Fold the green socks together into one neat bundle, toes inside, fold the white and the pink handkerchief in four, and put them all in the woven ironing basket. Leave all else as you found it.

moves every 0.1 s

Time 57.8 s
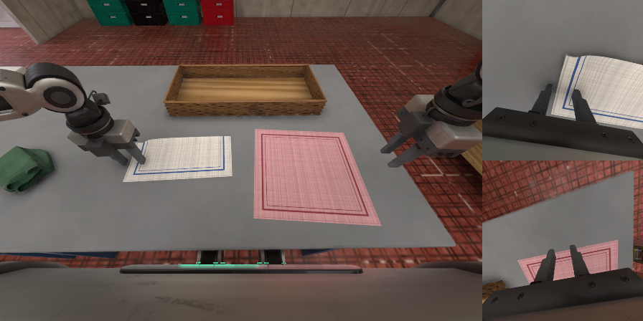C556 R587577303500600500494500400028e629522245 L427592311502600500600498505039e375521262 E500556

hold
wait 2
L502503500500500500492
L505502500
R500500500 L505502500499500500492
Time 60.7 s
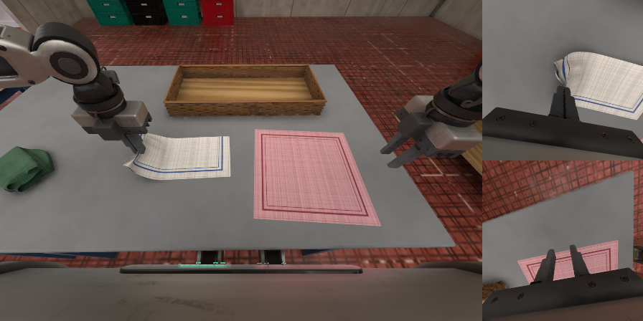C556 R587578303500600500494500400028e629522244 L438579312492600499600508506002e381513272 E500556

L521476501500500508500
L513487501500500504500
hold
hold
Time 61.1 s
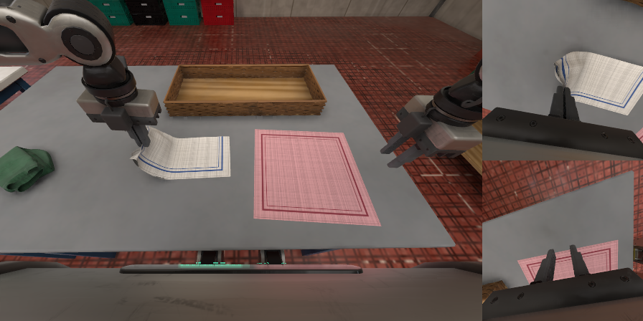C556 R587578303500600500494500400028e629522244 L443574312486599499599514506002e387508279 E500556

hold
hold
hold
L515495501500501505500
L530491502499501509500
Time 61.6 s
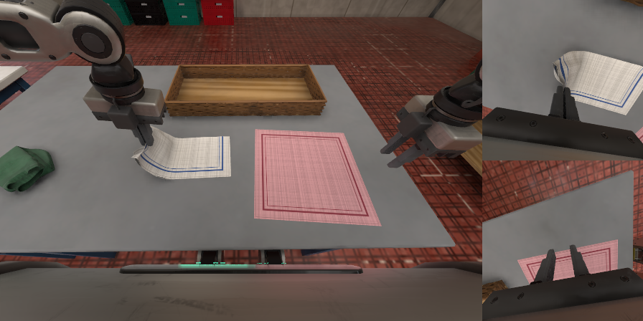C556 R587578303501600500494500400028e630522244 L447573312482598499598518505002e390507282 E500556

L540491502499500511500e547480537
L543494502500500510500e554483535
L544500502500500510500e559489532
L544507502499500511500
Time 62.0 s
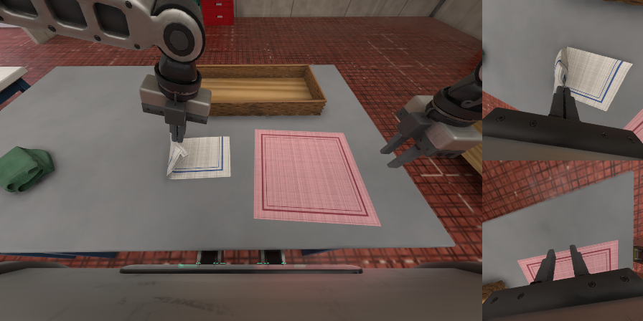C556 R587578303501600500494500400028e629522244 L466571313466594498594534505002e413500297 E500556

L543514503499500511500
L540520502499500511500
L533527502500500511500
L526532502500501511500
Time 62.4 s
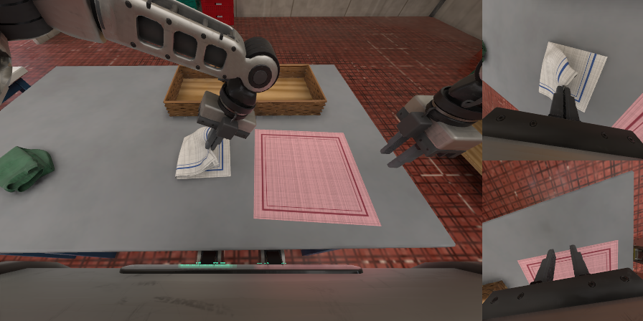C556 R587578303501600500494500400028e629522244 L482581314450587497586550505002e440505306 E500556

L518530501500501510500
L511524500500500507500
L505513500500500503500
hold
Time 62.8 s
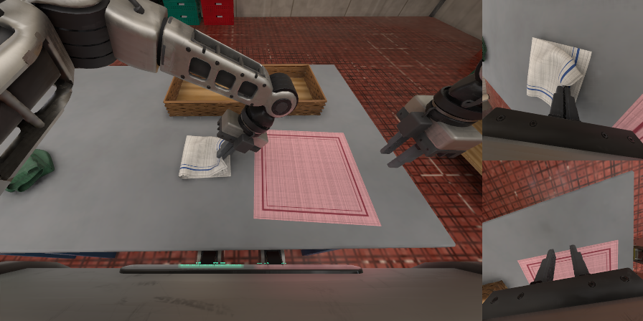C556 R587578303500600500494500400028e629522244 L486590314443582497582557504002e453513307 E500556

hold
hold
R498502500 L507491501500500501511
R496503500 L513483501499502500500e511491497
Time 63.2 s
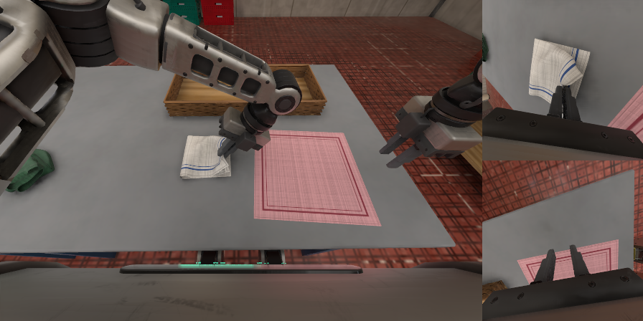C556 R587578303500600500494500400028e629522245 L488587314442582497582558504013e454513307 E500556

R496504500 L514479501497510497500e505485496
R495504500 L510479502494519494500
R494504501 L508482501492528492500
R493505501 L508488500490533490500
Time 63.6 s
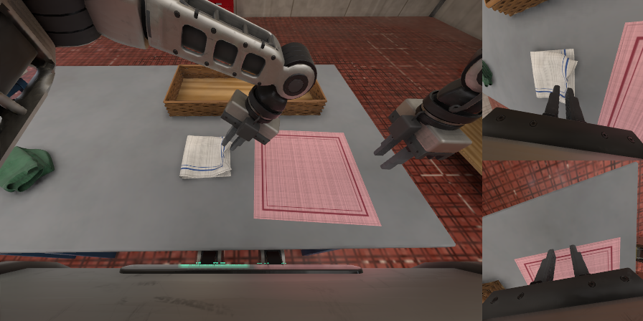C556 R584580303500600500494500400028e629521246 L493579315451587507583548471013e453507306 E500556

R492507500 L512497498489534489500
R491507500 L516504496490534490500
R491507501500499501500 L519509494490535490500e491506502
R491508501 L520511493490535490500e492507502
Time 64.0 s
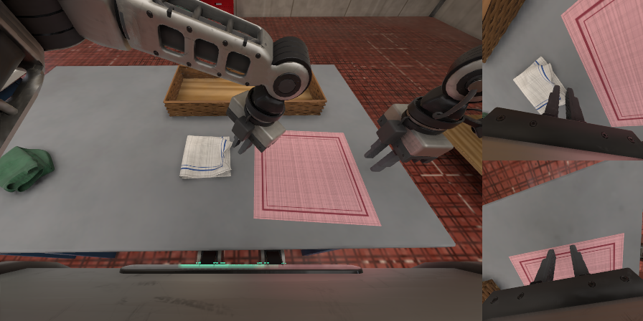C556 R580583303500600500494500400028e628520249 L500581313471595513561528426013e447508307 E500556

R491507501 L521512493489534489500
R492506501 L521511493489534489500
R493506500 L520510492490533490500
R494506500 L519509492491532491500
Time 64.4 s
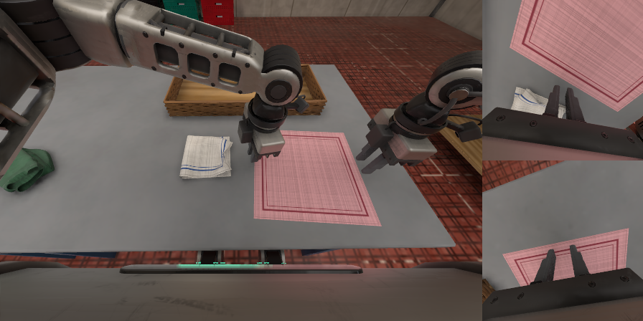C556 R577586303500600500494500400028e627519253 L509585309492599506518508402013e443514308 E500556

R494505500 L516508493493527492500
R495504500 L511506495494520494500
R497502500 L506504497497510497500
L502501499499503499500
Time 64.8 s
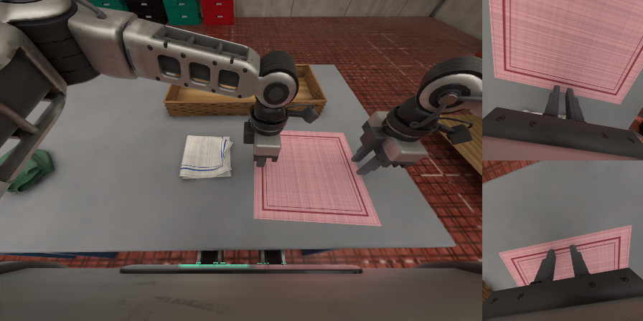C556 R575587304500600500495500400028e627519255 L513588308500600501494501400013e442519309 E500556

hold
hold
R501506500 L500506500500499500517e501500500
R501512500 L500512500e501502500
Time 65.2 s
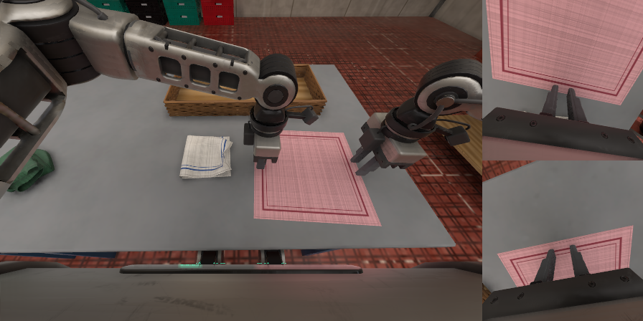C556 R575589304500600500494500400028e627519255 L513589307500600500494500400029e442519309 E500556

R500513500 L500513500
R500511501 L500511500
R500506500 L500507499
R500502500
hold
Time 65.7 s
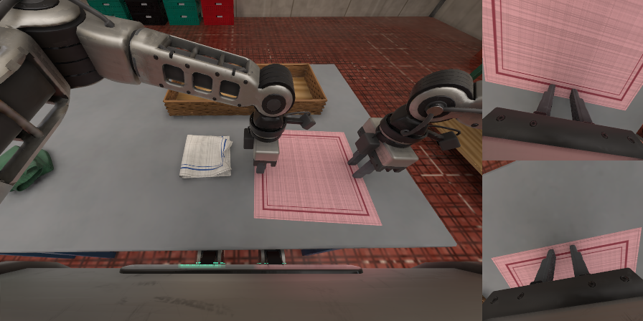C556 R575592304500600500494500400028e627520256 L513592308500600500495500400030e443521309 E500556

hold
R500502500500501500492 L500503500499500500492
L501503500
R500502500500500500492 L501503500500500500500
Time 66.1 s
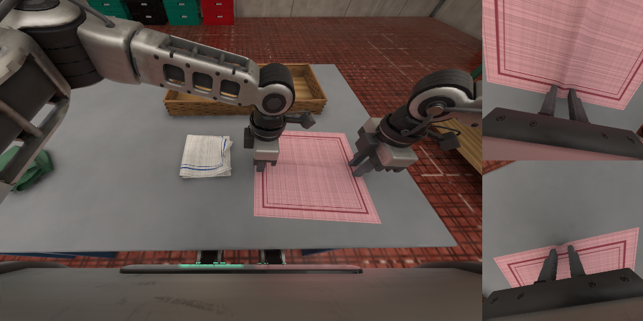C556 R575592304500600500494500400013e627520256 L513592308500600500495500400022e443521309 E500556

L501503499500500500492
R500502500500500500494
L500503500500500500494
R500502500500500500497
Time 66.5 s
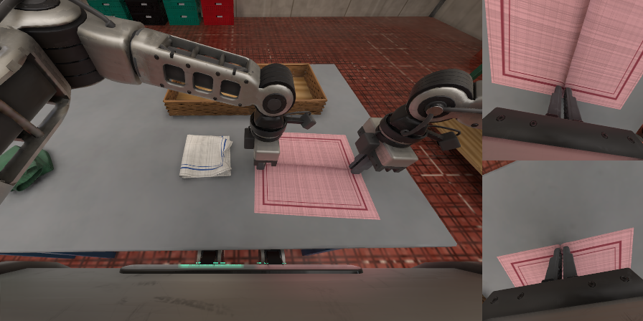C556 R575592304500600500494500400001e627520256 L513592308500600500495500400007e443521309 E500556

L500503500500500500497
hold
L500503500500500500497
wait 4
R499502500
hold
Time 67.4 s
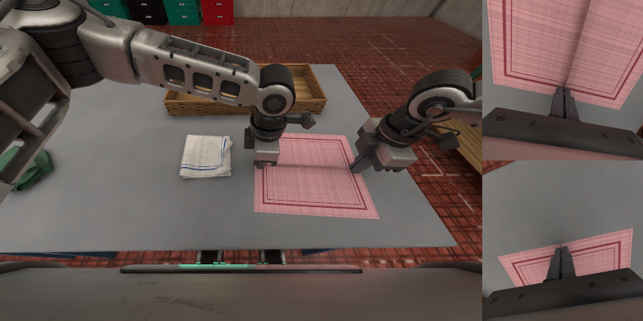C556 R575592304500600500494500400001e627520256 L513592308500600500495500400002e443521309 E500556

hold
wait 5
R500492498 L500492498
R499480495499499500500 L500480495499501500500
R499468492499499500500 L499468492
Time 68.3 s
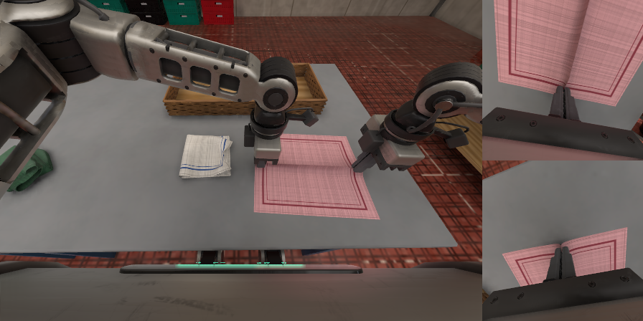C556 R575588303500600500494500400001e627519254 L513588306500600500494500400002e442519309 E500556

R500462490 L499462491499500501500
R500460488498500500500 L499460488498500501500
R499460486 L499460485e498477496
R499462483498500500500 L498462483499500500500e498476495
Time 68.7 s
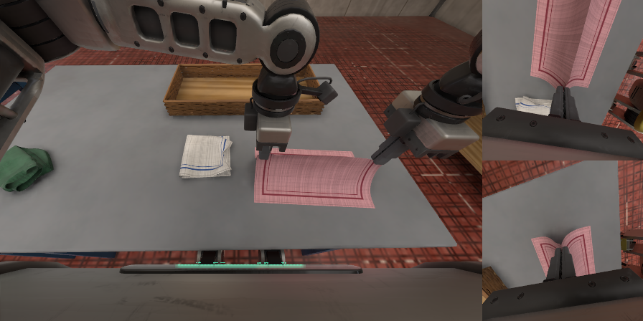C556 R575571298500600498494498400001e628518250 L513571301500600498494498400002e441510307 E500556

R499465481 L499464481499500500500
R499471482 L499470483
R500477486499500500500 L499477487499500500500
R500488492 L500488492
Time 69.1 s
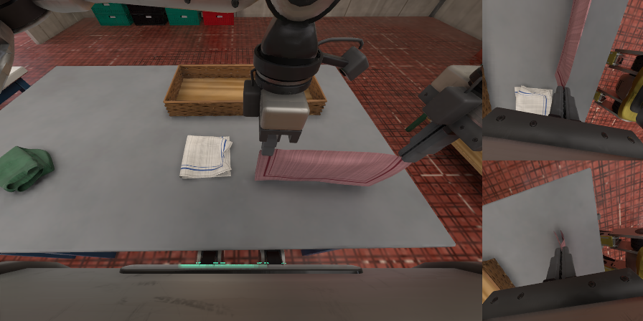C556 R574557290500600497495497400001e629518246 L512558294500600497494497400002e441503305 E500556

R500497498499500500500
hold
hold
hold
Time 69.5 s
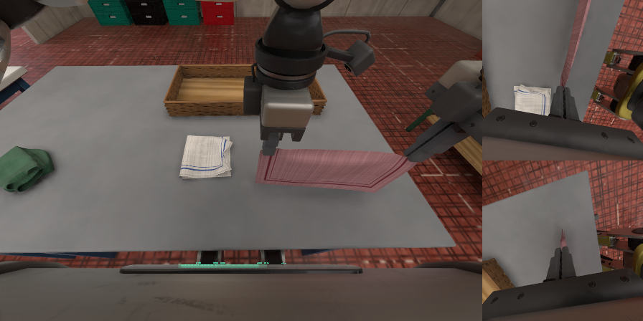C556 R574557289500600496494496400001e629517246 L512557293500600496494496400002e441503305 E500556

hold
hold
hold
hold
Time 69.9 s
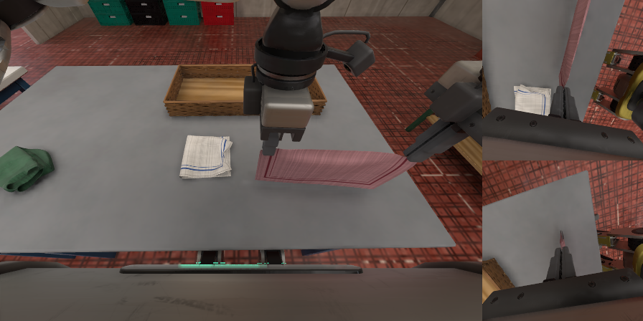C556 R574557290500600496494496400001e629517246 L512557293500600497494497400002e441503305 E500556

hold
hold
hold
R500507512498500500500 L501507512498500500500
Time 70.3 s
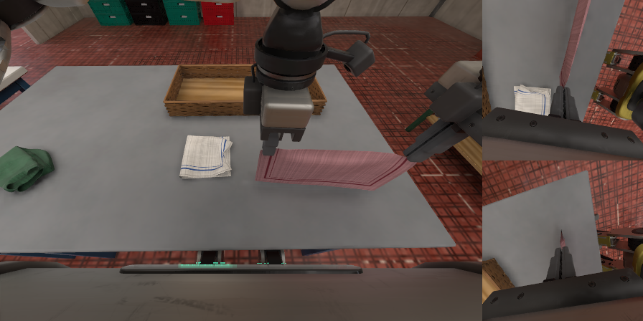C556 R574557290500600496495496400001e629517246 L512557294500600496494496400002e441503305 E500556

R501514524497500500500 L501514524496500500500
R501521532496500500500 L501521532495500500500
R502524534496500500500 L502524534496500500500
R502527534494500500500e489491530 L502527534495500501500e506519504
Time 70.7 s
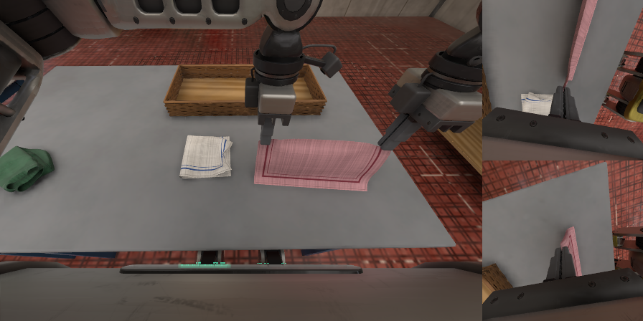C556 R575566304500599489494489401001e626514256 L513567308499599489494489401002e441511307 E500556

R502529533493500501500e486493532 L502530533492500501500e509520504
R501531532492500501500 L502531532492500500500
R501532531493500501500 L502531530493500500500
R502531530493500500500 L501531529493500500500
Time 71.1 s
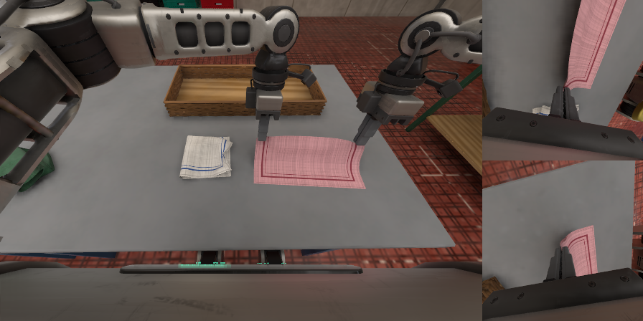C556 R576580318499597477495477403001e619513271 L514580321498597476494476403002e447521309 E500556

R502529528493500500500 L501530528493500500500
R500525523495500500500 L501525523495500500500
R500519517497500500500 L502518517497500500500
R501509509498500500500 L501509509498500500500
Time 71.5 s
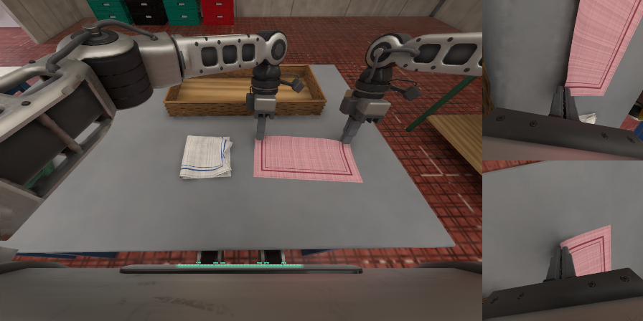C556 R576590327499595469494469405001e611517283 L515590330498595469494469405002e455529308 E500556

L500503503
hold
hold
R500500500
